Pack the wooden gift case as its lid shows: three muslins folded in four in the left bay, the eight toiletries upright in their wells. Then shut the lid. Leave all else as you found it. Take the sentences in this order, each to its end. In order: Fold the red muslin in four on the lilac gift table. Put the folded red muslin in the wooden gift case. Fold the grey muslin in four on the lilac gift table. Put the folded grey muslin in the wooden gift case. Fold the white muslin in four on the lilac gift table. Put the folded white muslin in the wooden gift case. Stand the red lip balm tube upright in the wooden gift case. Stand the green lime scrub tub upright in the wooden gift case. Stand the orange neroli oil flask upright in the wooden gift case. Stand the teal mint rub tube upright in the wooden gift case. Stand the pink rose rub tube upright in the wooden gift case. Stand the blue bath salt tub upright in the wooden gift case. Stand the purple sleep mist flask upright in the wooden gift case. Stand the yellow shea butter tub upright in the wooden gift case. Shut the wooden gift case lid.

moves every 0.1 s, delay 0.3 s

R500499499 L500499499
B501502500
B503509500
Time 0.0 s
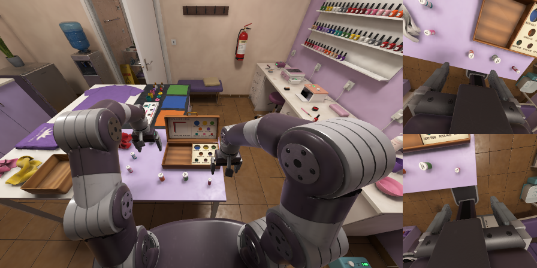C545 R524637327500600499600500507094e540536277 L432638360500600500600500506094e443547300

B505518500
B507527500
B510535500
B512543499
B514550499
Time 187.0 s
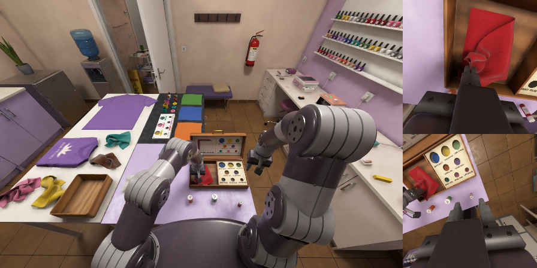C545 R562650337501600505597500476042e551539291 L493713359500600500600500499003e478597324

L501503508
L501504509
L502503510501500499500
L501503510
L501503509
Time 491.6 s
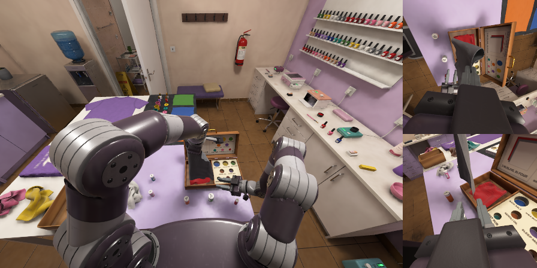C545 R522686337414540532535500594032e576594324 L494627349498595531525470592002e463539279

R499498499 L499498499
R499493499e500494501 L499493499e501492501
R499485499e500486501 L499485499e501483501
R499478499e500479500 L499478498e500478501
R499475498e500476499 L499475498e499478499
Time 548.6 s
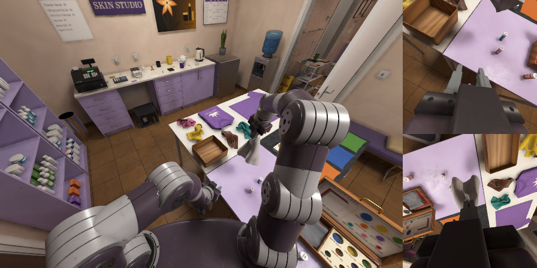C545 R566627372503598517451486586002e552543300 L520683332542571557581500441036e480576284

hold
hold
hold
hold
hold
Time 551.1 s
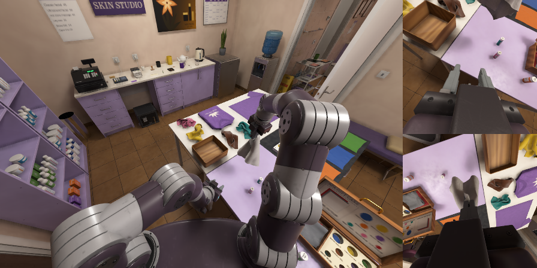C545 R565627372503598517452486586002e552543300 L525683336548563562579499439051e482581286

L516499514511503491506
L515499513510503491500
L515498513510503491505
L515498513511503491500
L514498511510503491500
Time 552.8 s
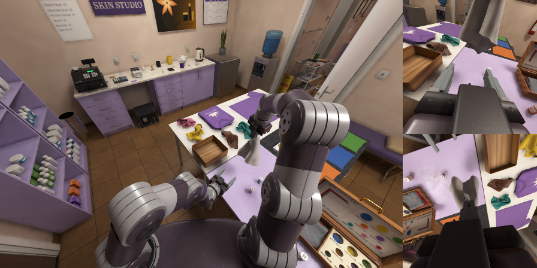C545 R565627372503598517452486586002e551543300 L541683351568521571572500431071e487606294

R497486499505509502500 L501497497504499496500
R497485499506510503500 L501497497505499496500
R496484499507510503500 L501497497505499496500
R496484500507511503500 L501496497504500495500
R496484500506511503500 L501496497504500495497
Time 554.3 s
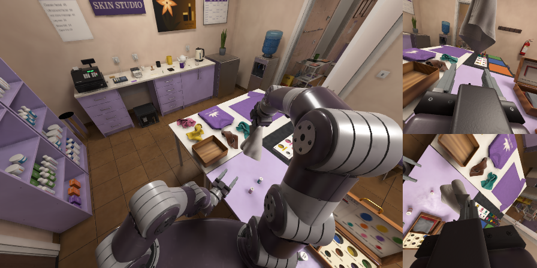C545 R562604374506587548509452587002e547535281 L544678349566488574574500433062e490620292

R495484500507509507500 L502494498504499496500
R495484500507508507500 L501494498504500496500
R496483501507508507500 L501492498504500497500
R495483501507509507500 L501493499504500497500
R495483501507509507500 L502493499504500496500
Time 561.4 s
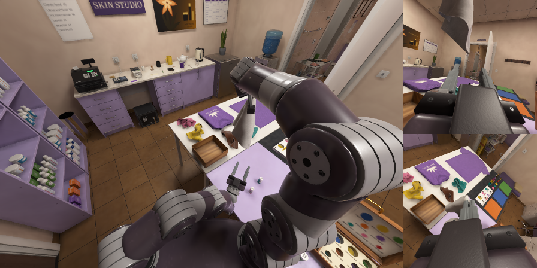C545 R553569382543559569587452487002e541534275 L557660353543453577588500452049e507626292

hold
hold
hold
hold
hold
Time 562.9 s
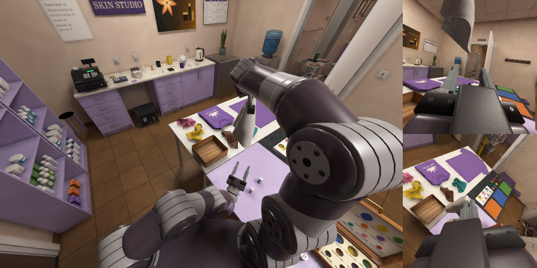C545 R553569382543559569587452487002e541534275 L557660353543453577588500452049e507626292

L503493507502499499500
Re500499500 L504490511502499499500e504499508
Re500498500 L505489513503499499500e504499510
L505489513503499499500
L505489513503499498500
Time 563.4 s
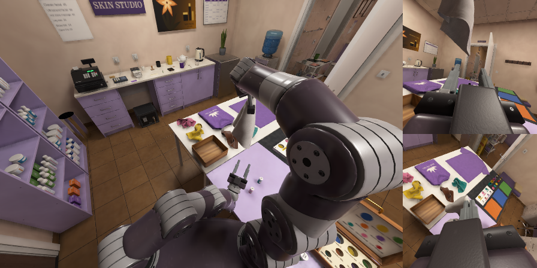C545 R553569382543559569587452487002e541534275 L559657357541450576588500453046e508626294

L505489513502499498500
L505489513502499499500
L506488513503499499500
L506489513503499499500
L505489514502499499500
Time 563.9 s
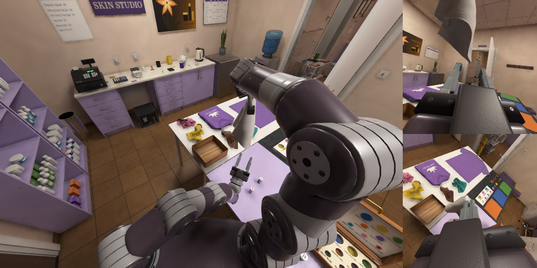C545 R553569382543559569587452487002e541534275 L562652365538445575589500455046e508628298

L505489513502499498500
L505490511502500498500
L503492508502500499500
L501495505
L500497501
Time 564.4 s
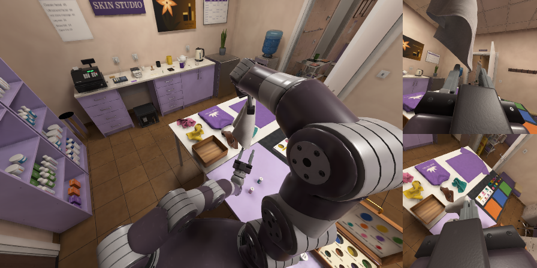C545 R553569382543559569587452487002e541534275 L566646372535441572590500456046e508632301

hold
L499499499
L499499499
hold
hold
L499496500
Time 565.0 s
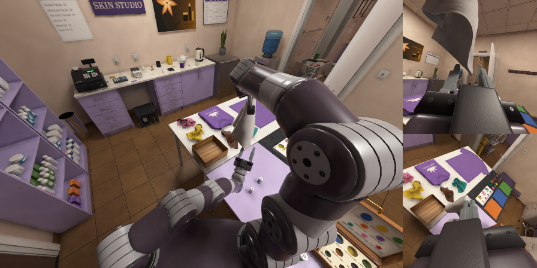C545 R553569382543559569587452487002e541534275 L567645374535440572590500456046e507633301

L500495501500500500460
L500496500500500500460
L499497499500500500460
L499498499500500500487
hold
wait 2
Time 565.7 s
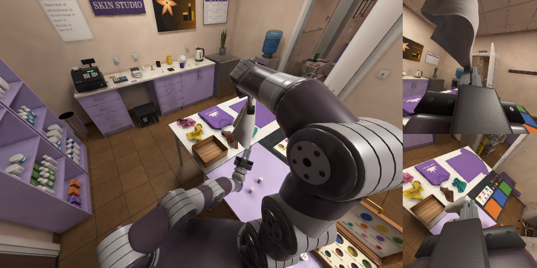C545 R553569382543559569587452487002e541534275 L567644375535440572590500456002e507632302

hold
hold
hold
hold
hold
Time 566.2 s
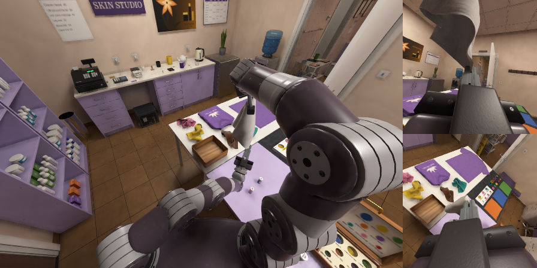C545 R553569382543559569587452487002e541534275 L567644375535440572590500456002e507632302

hold
hold
hold
hold
hold
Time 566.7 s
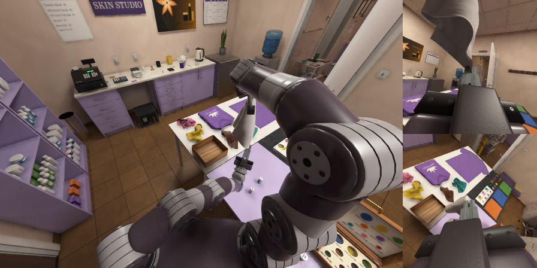C545 R553569382543559569587452487002e541534275 L567644375535440572590500456002e507632302

hold
hold
hold
hold
hold
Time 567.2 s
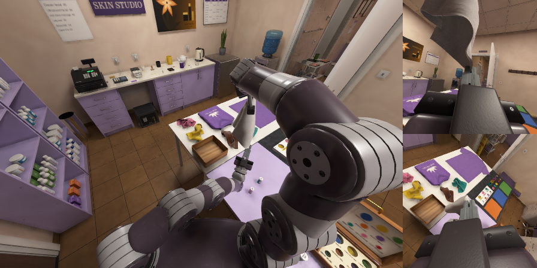C545 R553569382543559569587452487002e541534275 L567644375535440572590500456002e507632302

hold
hold
hold
hold
hold
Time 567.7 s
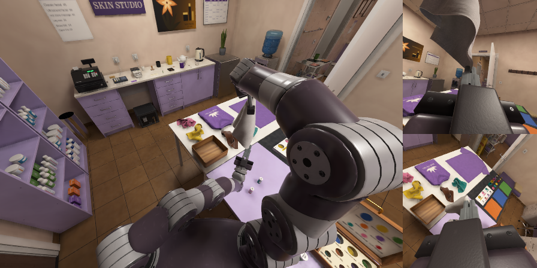C545 R553569382543559569587452487002e541534275 L567644375535440572590500456002e507632302

hold
hold
hold
R503501499500501501500 L498499499499500501500
R509505501500501503500 L496499499496501502500
R516511503500501504500 L494499500492503504500
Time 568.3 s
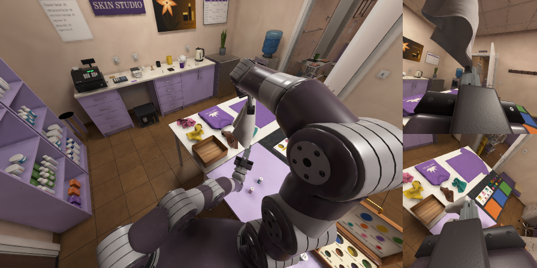C545 R553569382543559569587452487002e541534275 L567644375535440572590500456002e507632302

R521515504499502505500 L492499500489504506500
R524518504499503507500 L491499500488504508500
R524520504499503507500 L490498500487504508500
R522521504500502507500 L489497500487505508500
R520522504500502507500 L489497500487505508500
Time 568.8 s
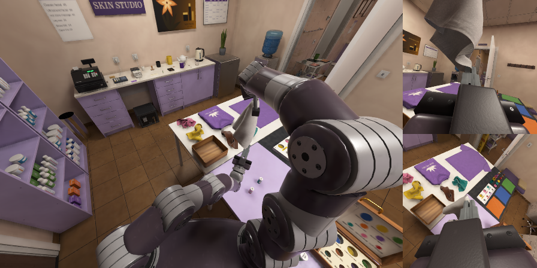C545 R561575384540563567590459485002e543534278 L564644375543453577588501452002e506616302

R518523503499502507500 L489497500486505508500
R516524503499503507500 L488496499486504508500
R513525503499504508500 L488496499487503508500
R511526502499505510500 L487495499487503509500
R510530502498507511500 L487493499487502509500
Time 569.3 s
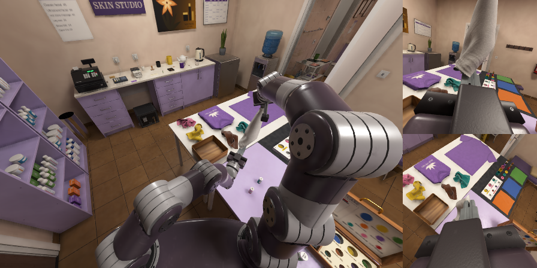C545 R574590387533570564594473481002e547536284 L558643375556484581582501443002e499594302

R510533502497508512500 L486491498487501510500
R508535502497509512500 L485490498487501510500
R507536502498509513500 L484489498487501510500
R506535501498508513500 L484489498487501510500
R506532500498508512500 L485490498487501510500
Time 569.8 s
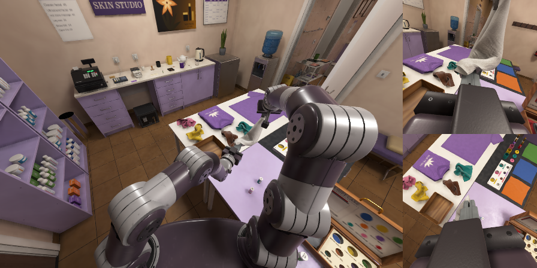C545 R580605389525578557595490471002e551540294 L552640375559511580581501441002e490575299

R504526498498509512500 L485492499487501510500
R502521496497509512510 L485494499488501510500
R501515493497509511500 L486495500492503512500
R500510490498509510513 L487496501497505514500
R500507487498509509500 L487498503500505514500
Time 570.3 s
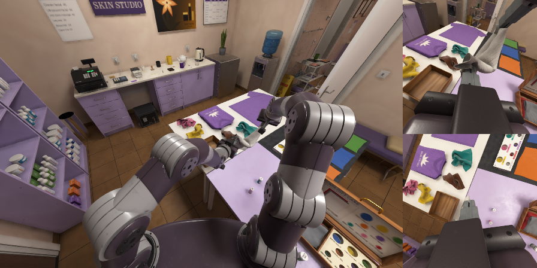C545 R583623390515586550589511455007e557545302 L544636374556541573579501439002e481561295

R500505485498509508500 L488498503500505513500
R499502490 L493498501500504509500
Re500499500 L497499500e497506497
R499499498500500500500e500499501 Le496511494
R499499498500501500512
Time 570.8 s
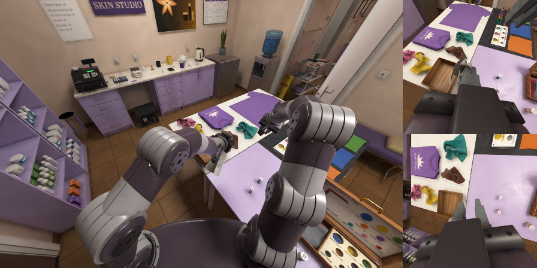C545 R584629385507589544577523440025e559545302 L538635376549558566571517432002e478557295

R498501493499504503500e499500501 L495498499501502505500e497504497
R498504487498507507500 L490498501501504511500e495502498
R497507483498510508500e502500498 L488497501500506513500e495501498
R495509483497512508500 L488496500500507512500e495501499
R494509483497513509500e500500499 L488496500500507511500e495500499
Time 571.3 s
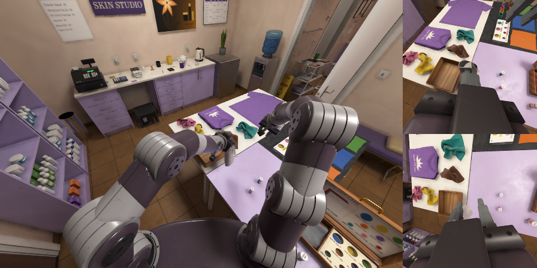C545 R584630383506590543573525437037e559545301 L536635376547560565569522430002e476560292

R492511482497513509500e501498498 L487496500499507510500
R491512482497513508500 L487495499499507510500
R491512482497514508500 L488496498499507511500
R490510483498514509500 L488496498500506511500
R489510484498513509500 L489495498500506510500
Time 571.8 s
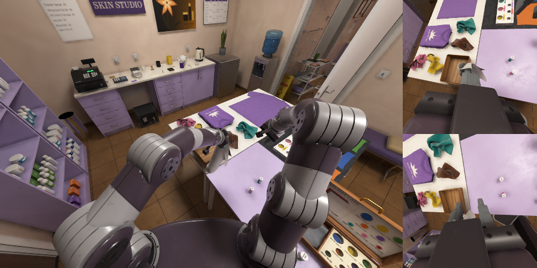C545 R580636373500593536549532419037e559544299 L530633377540571558551535422002e473559292

R487511485499512509500 L489495497499506508500
R486510487500512509503 L490496497498506507500
R486509487501512510500 L490495497498506507500
R486509486501512510500 L491495496499506506500
R486509486501512510500 L491495496499505506500
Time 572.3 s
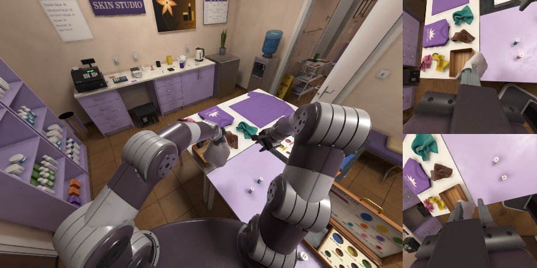C545 R575642366494594535524535410037e559543297 L524631376534578553536541416002e472557292

R485509486501512510500 L490495496499505506500
R485509487501513510500 L490495497499506506500
R484509487501513511503 L491495497498506507500
R483509487501512511500 L491496496498505507500
R483509487501512510500 L491495496499505506500
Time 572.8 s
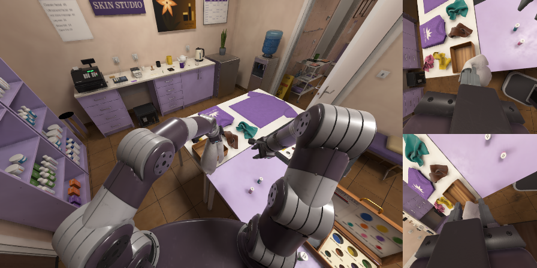C545 R567648359484590540492539408040e559543295 L519629375529583547520543412002e470555292

R482509486501511511500 L491495495499506506500
R481509486500509513500 L491494495498506505500
R480509488500508514500 L491494495498506505500
R479509489500507514500 L491495495498506505500
R479509488500507514500 L491495495498506505500
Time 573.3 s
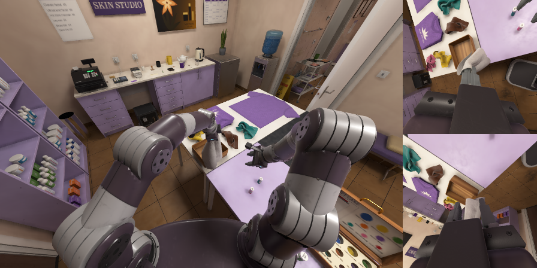C545 R559653352476586545466536413043e559545294 L515627373524588542507541409002e470554292

R478508488500507515500 L491494495498506504500
R477508489500507515500 L491494494498505504500
R477508489500507514500 L491494494497505505500
R477508490500507514500 L490494494497506505500
R476508490500507515500 L490494494498506505500
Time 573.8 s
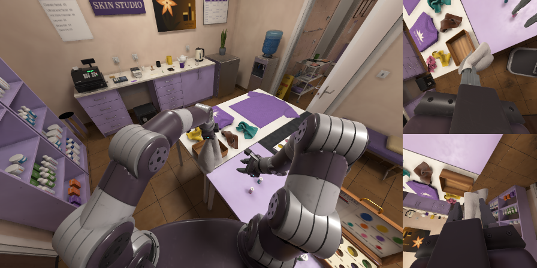C545 R548659347460577549446523419043e561550297 L511624371521591536493538408002e468552291

R476508490500506515500 L491494494498506504500
R477507491500506513500 L492494494498505504500
R482505493500505510500 L493495495498504504500
R488504494500504507500 L495496496499503503500
R493502496500502504500
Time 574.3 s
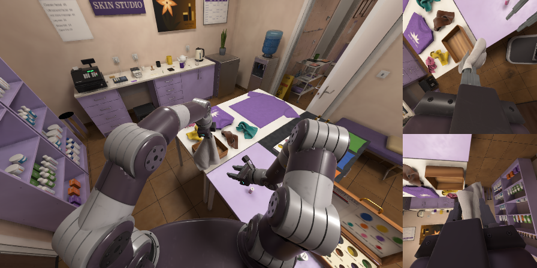C545 R536664342447565555432506427043e563559303 L507622369516594530480532408002e467551291

L499499498
hold
hold
hold
hold
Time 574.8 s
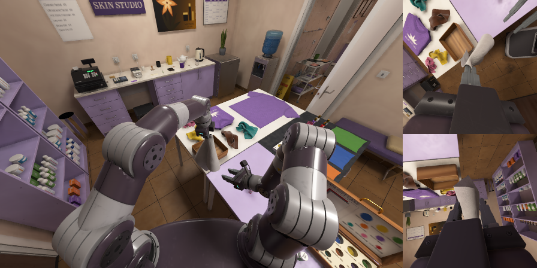C545 R531665340444560557428500430043e564562305 L505621368514595528476530408002e467551291

hold
hold
hold
hold
hold
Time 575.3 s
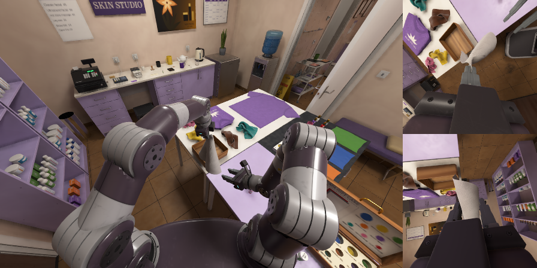C545 R531665340444560557428500430043e564562305 L505621368514595528476530408002e467551291

hold
hold
hold
hold
hold
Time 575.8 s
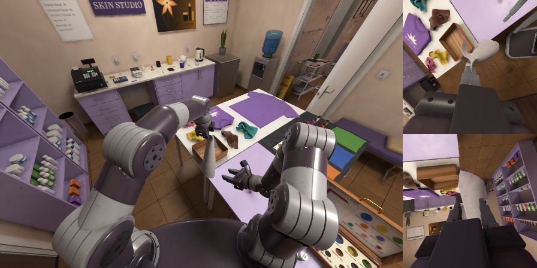C545 R531665340444560557428500430043e564562305 L505621368514595528476530408002e467551291

hold
hold
hold
hold
hold
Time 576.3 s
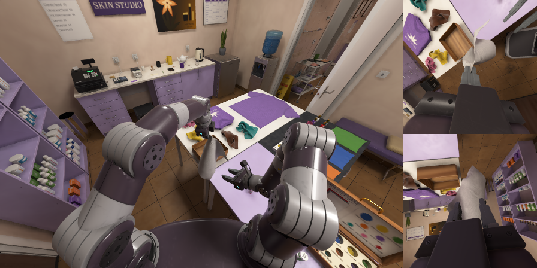C545 R531665340444560557428500430043e564562305 L505621368514595528476530408002e467551291

hold
hold
hold
hold
hold
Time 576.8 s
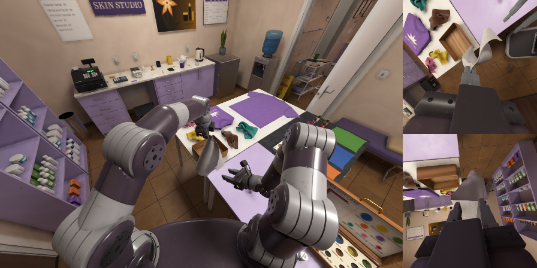C545 R531665340444560557428500430043e564562305 L505621368514595528476530408002e467551291

hold
hold
hold
hold
hold
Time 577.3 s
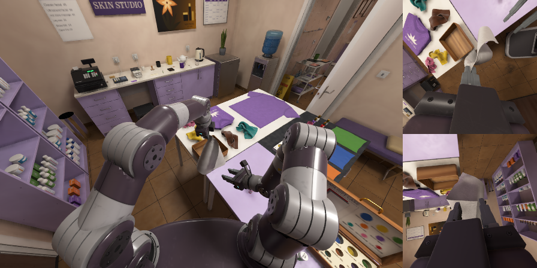C545 R531665340444560557428500430043e564562305 L505621368514595528476530408002e467551291

hold
hold
hold
hold
hold
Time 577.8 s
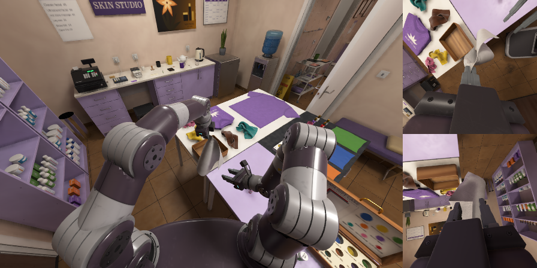C545 R531665340444560557428500430043e564562305 L505621368514595528476530408002e467551291

hold
hold
hold
hold
hold
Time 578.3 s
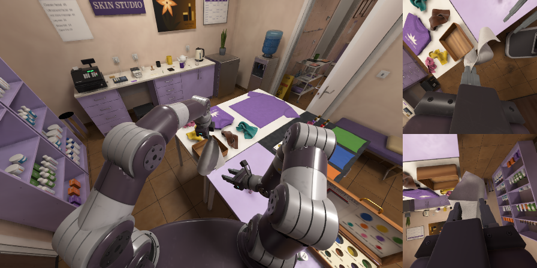C545 R531665340444560557428500430043e564562305 L505621368514595528476530408002e467551291

hold
hold
hold
hold
hold
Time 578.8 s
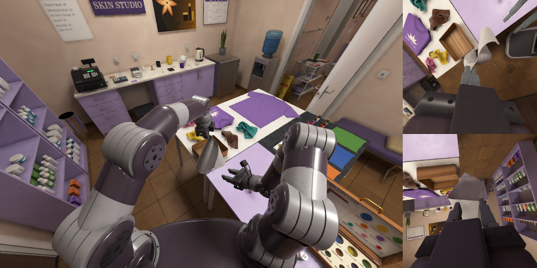C545 R531665340444560557428500430043e564562305 L505621368514595528476530408002e467551291

hold
hold
hold
hold
hold
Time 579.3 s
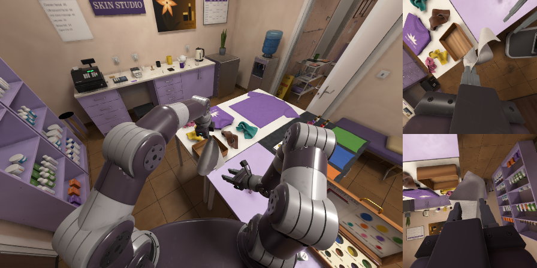C545 R531665340444560557428500430043e564562305 L505621368514595528476530408002e467551291

hold
hold
hold
hold
hold
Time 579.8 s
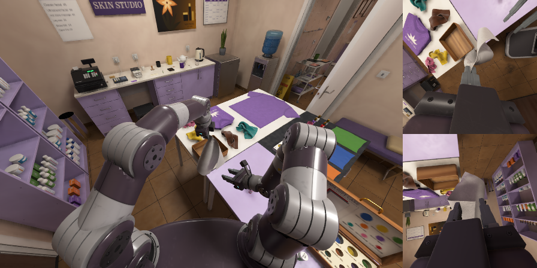C545 R531665340444560557428500430043e564562305 L505621368514595528476530408002e467551291

hold
hold
hold
hold
hold
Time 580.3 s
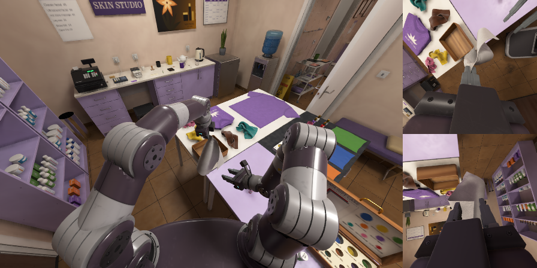C545 R531665340444560557428500430043e564562305 L505621368514595528476530408002e467551291

hold
hold
hold
hold
hold
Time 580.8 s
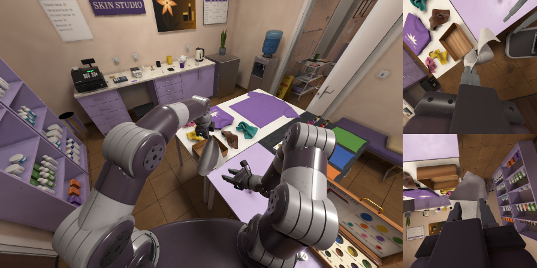C545 R531665340444560557428500430043e564562305 L505621368514595528476530408002e467551291

hold
hold
hold
L499499498500499499500
R500498499 L498499498500498499500
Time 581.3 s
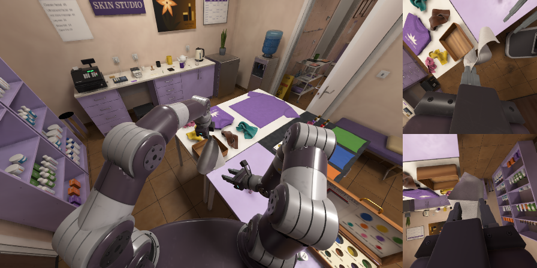C545 R531665340444560557428500430043e564562305 L505621368514595528476530408002e467551291

R501498500 L498499498500495499500
R502498501 L498499498500493498500
R502498501501499500500 L498499498499492498500
R502497501 L497499499499492498500
R502497501 L498499499500492498500
